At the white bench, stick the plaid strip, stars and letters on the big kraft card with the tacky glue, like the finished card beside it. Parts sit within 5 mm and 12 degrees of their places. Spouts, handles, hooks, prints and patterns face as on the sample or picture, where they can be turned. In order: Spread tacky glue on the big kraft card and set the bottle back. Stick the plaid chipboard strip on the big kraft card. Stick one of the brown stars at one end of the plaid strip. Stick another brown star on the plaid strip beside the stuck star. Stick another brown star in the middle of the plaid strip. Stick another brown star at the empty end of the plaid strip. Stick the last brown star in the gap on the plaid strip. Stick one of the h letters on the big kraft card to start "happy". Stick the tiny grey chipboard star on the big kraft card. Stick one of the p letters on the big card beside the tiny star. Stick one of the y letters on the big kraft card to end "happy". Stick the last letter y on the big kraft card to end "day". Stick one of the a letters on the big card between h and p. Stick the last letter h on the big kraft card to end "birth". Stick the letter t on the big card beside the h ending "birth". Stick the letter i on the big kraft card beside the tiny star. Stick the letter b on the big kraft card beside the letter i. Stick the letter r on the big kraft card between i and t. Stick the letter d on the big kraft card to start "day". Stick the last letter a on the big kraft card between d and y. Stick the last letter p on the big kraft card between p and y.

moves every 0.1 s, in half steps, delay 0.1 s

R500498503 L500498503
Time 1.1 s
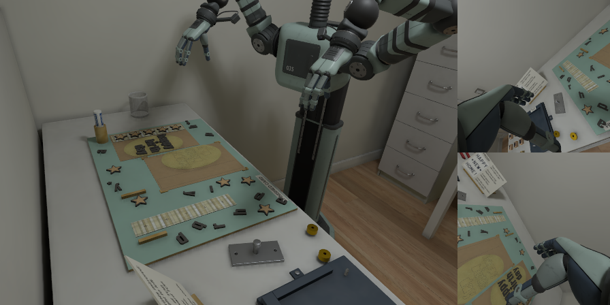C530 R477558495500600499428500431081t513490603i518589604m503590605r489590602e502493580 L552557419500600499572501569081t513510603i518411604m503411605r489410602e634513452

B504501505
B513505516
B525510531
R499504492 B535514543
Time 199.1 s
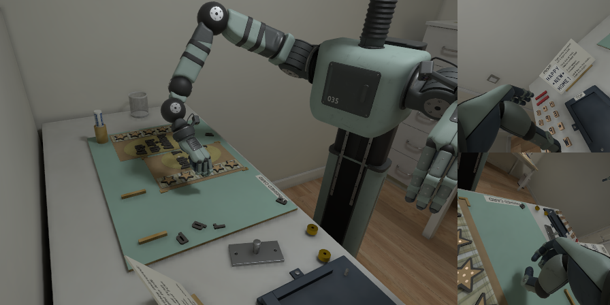C530 R486628436501600499575499434006t514526591i515553592m506536562r492534555e491527488 L574556336500600498569501572081t513510603i518411604m503411605r489410602e657513369

B510534560
B511534559
B510530553
B507522539
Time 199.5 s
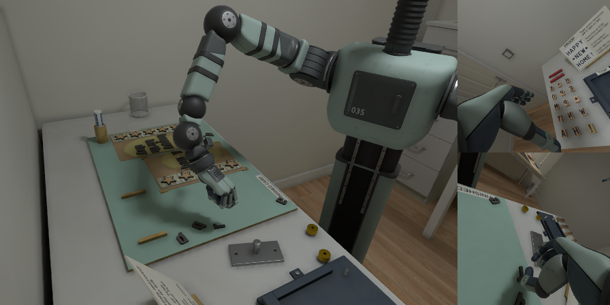C530 R505628399500600500586500448006t514526591i515553592m506536562r492534555e499527455 L611558315499600500555500583081t513510603i518411604m503411605r489410602e683513366

B503511520
hold
hold
R498500503500500500500
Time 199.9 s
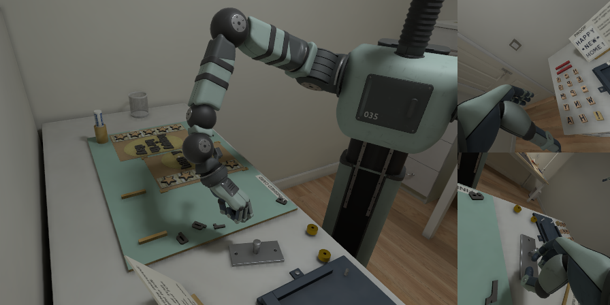C530 R508628394500600500587500451006t514526591i515553592m506536562r492534555e501527448 L617557314500600499553501585081t513510603i518411604m503411605r489410602e688512366

hold
hold
hold
hold
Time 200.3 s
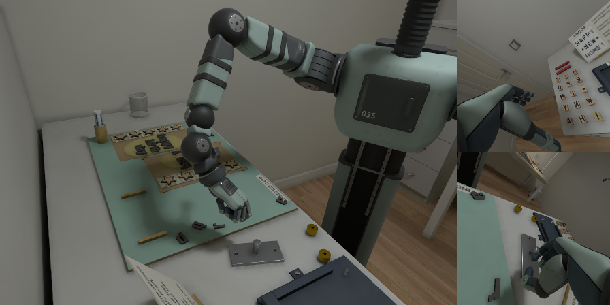C530 R508628394500600500587500451006t514526591i515553592m506536562r492534555e501527448 L617557314500600500552501585081t513510603i518411604m503411605r489410602e688513366

hold
hold
R498500503
R491504506t500496500i499504500
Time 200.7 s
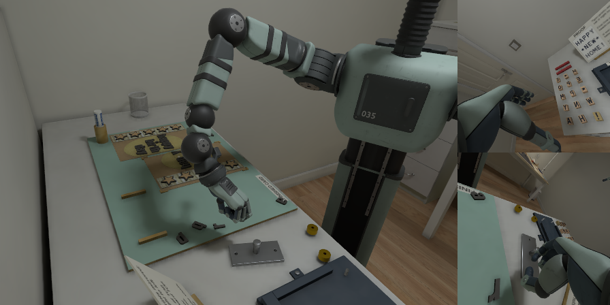C530 R508628394500600500587500451006t514526591i515553592m506536562r492534555e501527448 L616557314500600499553501585081t513510603i518411604m503411605r489410602e688513366

R477508510500498500500t500493500i499507499
R461516518500496500500t499490501i498510499
R446522524500496500500t499489501i499511500
R441524525497494500500t499491500i499508500
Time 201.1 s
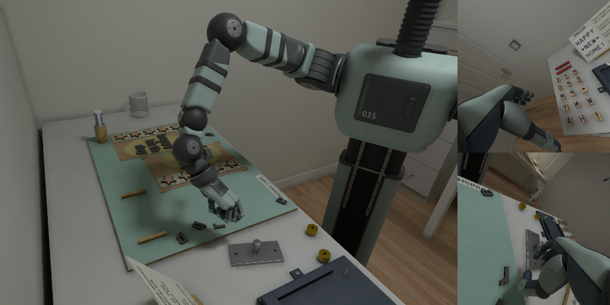C530 R500631397500600500588500453020t514517591i514563591m506536562r492534555e499531449 L616557314500600499553501585081t513510603i518411604m503411605r489410602e688513366

R443522525497494500500
R454518520500496500500
R468514516
R480508510500498500500
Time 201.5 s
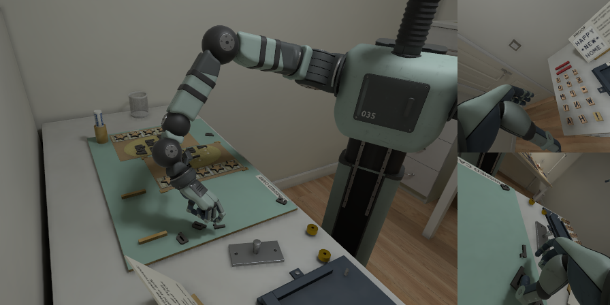C530 R489636402500600499590500456028t513511591i513567591m506536562r492534555e497538450 L616557314500600499553501585081t513510603i518411604m503411605r489410602e688513366

R487504508
R494502505
hold
hold
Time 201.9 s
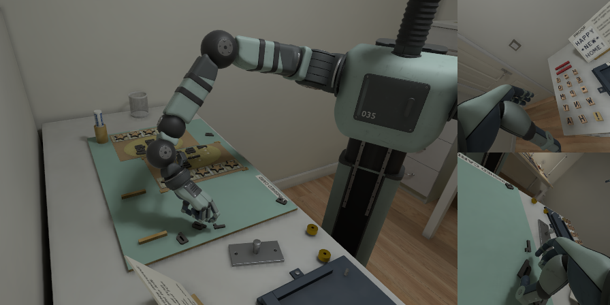C530 R487637403500600499590499457028t513511591i513567591m506536562r492534555e496540450 L616557314500600499552501585081t513510603i518411604m503411605r489410602e688513366

hold
hold
R503498500
hold
R503498500
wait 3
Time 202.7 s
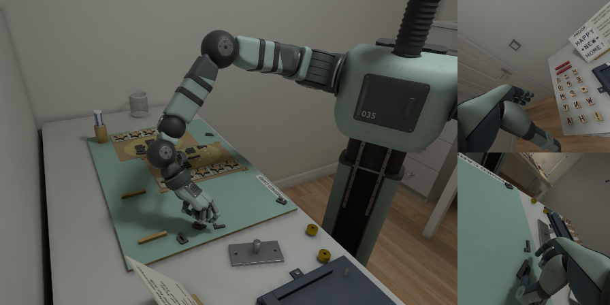C530 R487637402500600499590500457028t513511591i513567591m506536562r492534555e496540450 L616557314500600499553501585081t513510603i518411604m503411605r489410602e688513366

R502508501
R502520501
R502522501
R502520501
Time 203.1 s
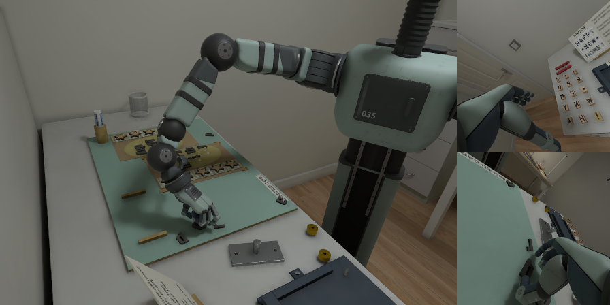C530 R487640402500600500590500457028t513511591i513567591m506536562r492534555e496541449 L616557314500600499553501585081t513510603i518411604m503411605r489410602e688513366

R502516501
R502510501
R503504502
hold
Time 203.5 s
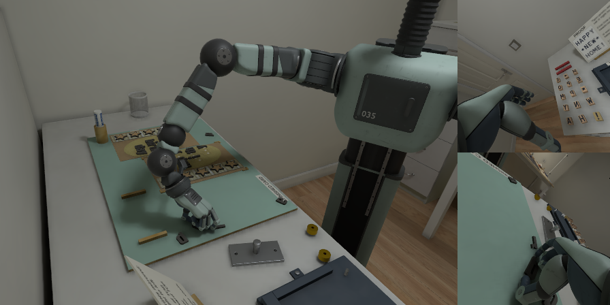C530 R487643402500600499590500457028t513511591i513567591m506536562r492534555e496544448 L616557314500600499553501585081t513510603i518411604m503411605r489410602e688513366

hold
R502502501t500503500i500498500
Rt501506500i501495501
hold
Ri500495500
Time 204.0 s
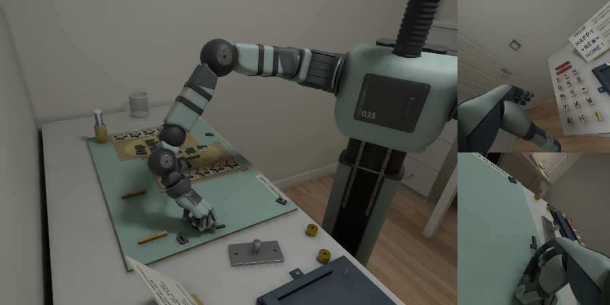C530 R487643402500600499590500457022t514515591i514564591m506536562r492534555e496544448 L616557314500600499552501585081t513510603i518411604m503411605r489410602e688513366

Ri500495500
R499502504499500502500t499500500i501495500
Rt499498500i500499500
R499502504500500500500t499502499i500497499m500500498r500500498
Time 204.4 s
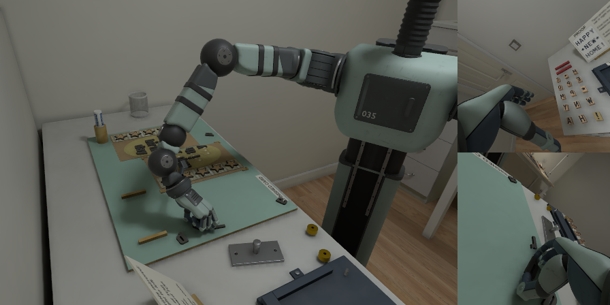C530 R487643402500600499590500457021t513515591i514561591m506536562r492534555e496544448 L616557314500600499552501585081t513510603i518411604m503411605r489410602e688513366

R501500506t501505498i501495498m500500497
R502494504t501505499r500500497
R500486503t501506499i501493499m500500497
R502478501m500500497r500500498
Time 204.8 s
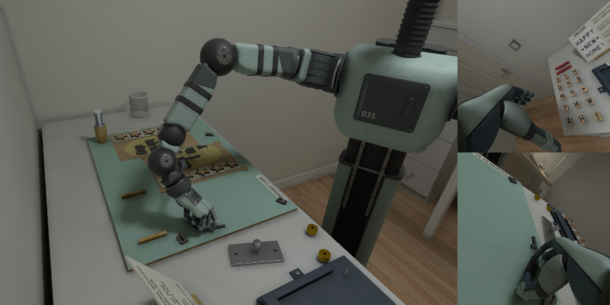C530 R487642402500600499590499457019t514517590i514560591m506536559r492534553e496543449 L616557314500600499553501585081t513510603i518411604m503411605r489410602e688513366

R503474502t501507498r500500498
R502476501m500500497r500500498
R502482501
Ri501492497m500500497r500500498
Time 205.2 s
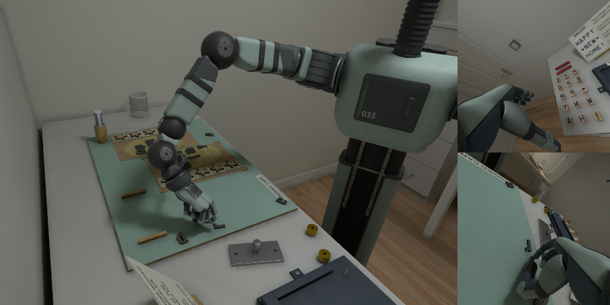C530 R487637402500600499590499457019t514517590i514560592m506536556r492534550e496540450 L616557314500600499553501585081t513510603i518411604m503411605r489410602e688513366

hold
hold
R502484501m500501499r500501498
R502470501
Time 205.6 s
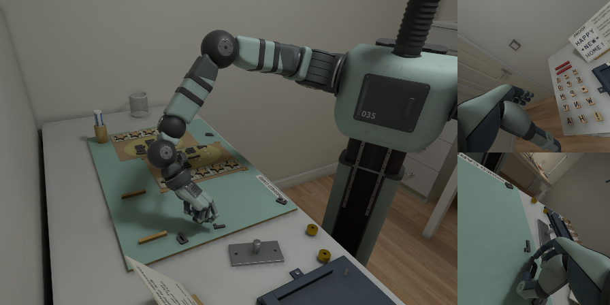C530 R487636402500600499590499457019t514517591i514560592m506537554r492534549e497539450 L616557314500600499552501585081t513510603i518411604m503411605r489410602e688513366

R502464501502500501500
R502466501
R500474503r499501499
R500482503501500498500
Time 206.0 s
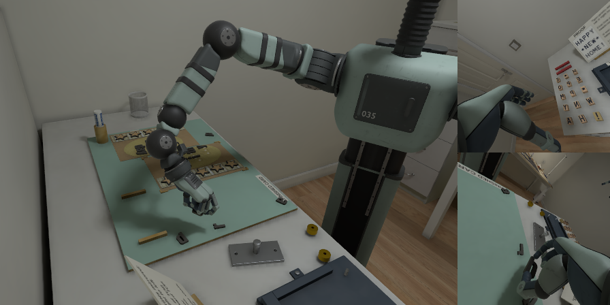C530 R487629402500600500590500457019t514517591i514560592m506537553r492535547e498533451 L616557314500600499553501585081t513510603i518411604m503411605r489410602e688513366

R502490501
hold
hold
B500500499
B499500492
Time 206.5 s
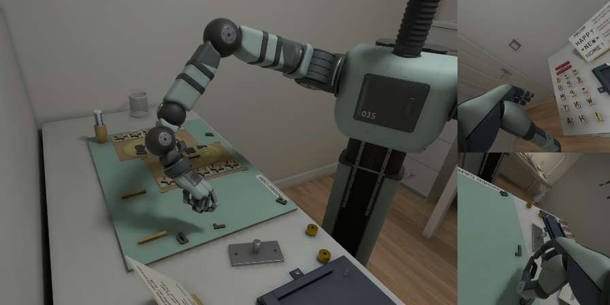C530 R487628402500600500590500457019t514517591i514560592m506537553r491536546e498533451 L616557314500600499553501585081t513510603i518411604m503411605r489410602e688513366

B498501480
B496501465
Rt499506499 B494501452
B493502441
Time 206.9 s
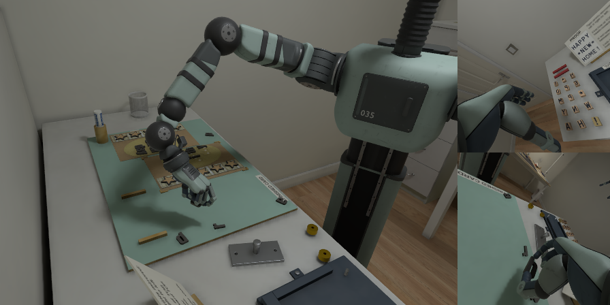C530 R484628413500600500587500450019t514517591i514560592m506537553r491536546e499533465 L606557315500600500559501581081t513510603i518411604m503411605r489410602e680513361

B493503434
B492502430
B492502430
B492502431
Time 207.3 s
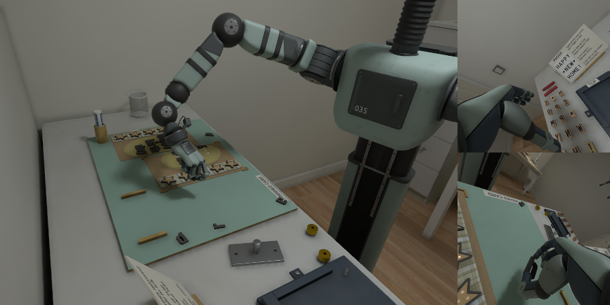C530 R480628440500600500576500436019t513517591i514560592m506537553r491536546e503533485 L583557322500600499572501569081t513510603i518411604m503411605r489410602e665513355

B493503436
B494502444
B495501455
B496501468
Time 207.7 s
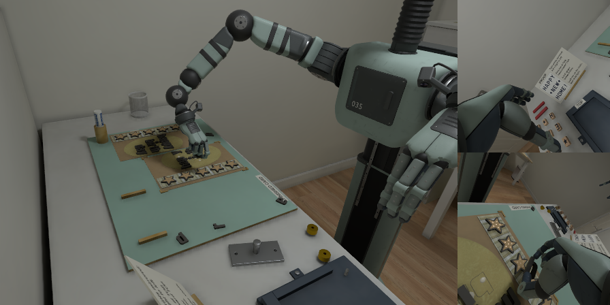C530 R482628473500600500561500421019t513517591i514560592m506537553r491536546e514533513 L557557336500600499585501552081t513510603i518411604m503411605r489410602e643513349

B498501482
hold
hold
R503498500
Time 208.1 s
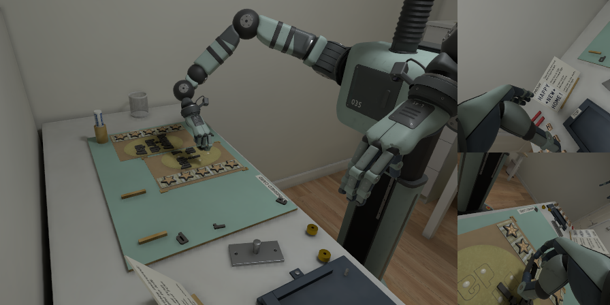C530 R483628479500600500557500418019t513517591i514560592m506537553r491536546e517533517 L552557339500600499588501548081t513510603i518411604m503411605r489410602e640513349

hold
hold
R502500501500510500500
R502502501500522500500
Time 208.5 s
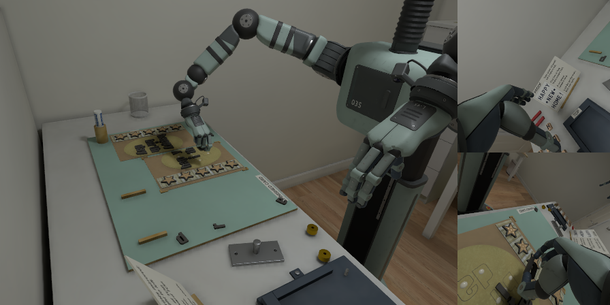C530 R483628479500600500557500418019t513517591i514560592m506537553r491536546e517533518 L552557339499600500588501548081t513510603i518411604m503411605r489410602e640513349

R499504502500532500500
R498506503500542500500
R498506503499552502500
R498508503499558502500
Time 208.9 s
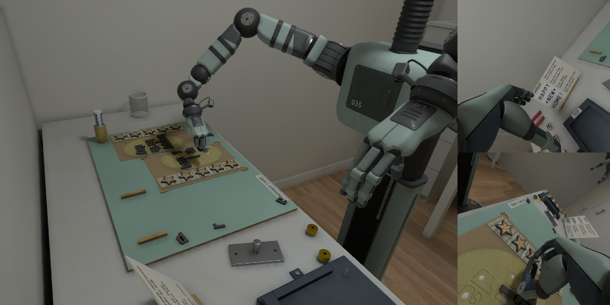C530 R483629480501600500532500405019t513517591i514560592m506537553r491536546e519532525 L552557339499600500588501548081t513510603i518411604m503411605r489410602e640513349

R498508503500560500500
R496508505502562501500
R498510503502564501500
R496510502500562500500
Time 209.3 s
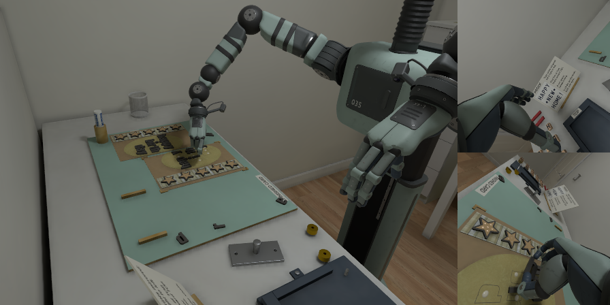C530 R482631480500600500492500400019t513517591i514560592m506537553r491536546e522531531 L552557339499600500588501548081t513510603i518411604m503411605r489410602e640513349

R495508504499562502500t501506498e511506526
R496508505500562503500e507508520
R498508503502562501500
R496508502500560500500
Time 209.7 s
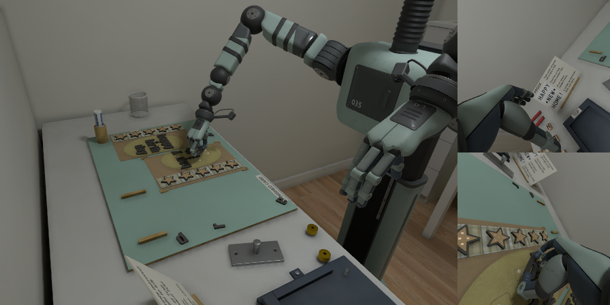C530 R480634481500600499442500419019t514517591i514560592m506537553r491536546e524532536 L552557339500600500588501548081t513510603i518411604m503411605r489410602e640513349

R496508502499554502500
R499508502500546503500
R500508500502532501500
R499512502500520500500
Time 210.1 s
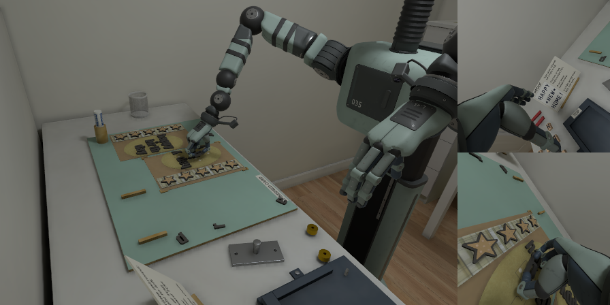C530 R479636481499600499416499446019t514517591i514560592m506537553r491536546e522532533 L552557339500600500588501548081t513510603i518411604m503411605r489410602e640513349

R500516500500512500500
R502518501
R502516501
R502510501
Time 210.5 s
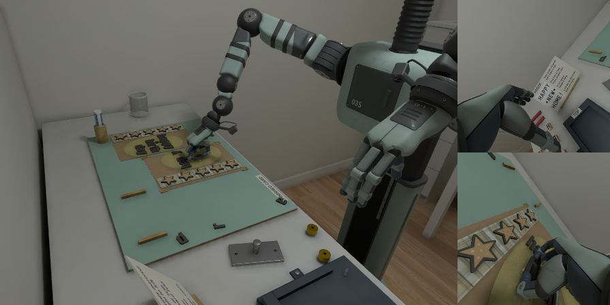C530 R479640481500600500412500453019t514517591i514560592m506537553r491536546e520535531 L552557339500600500588501548081t513510603i518411604m503411605r489410602e640513349

R502504501
hold
hold
Rt500503499i500496498
